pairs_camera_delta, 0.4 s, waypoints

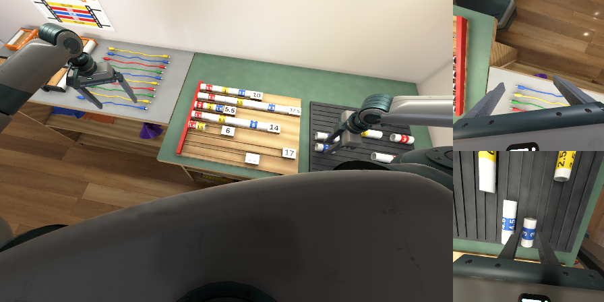R 431 -21 745, 0 38 92, -19 91 -38, 42. L -446 -199 715, 0 38 92, -98 19 -8, 128. Base. Head -12 68. Camera 1533, 0 -38 -93

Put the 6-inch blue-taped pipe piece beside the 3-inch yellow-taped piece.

R: position x=+0 y=+6 z=+16 rotation rx=+0.1 ry=+0.1 rz=+0.0 | L: position x=+0 y=+0 z=+0 | base forward=+0 left=+0 turn_left=+0.0 | head pan=+0.2 tilt=+0.0
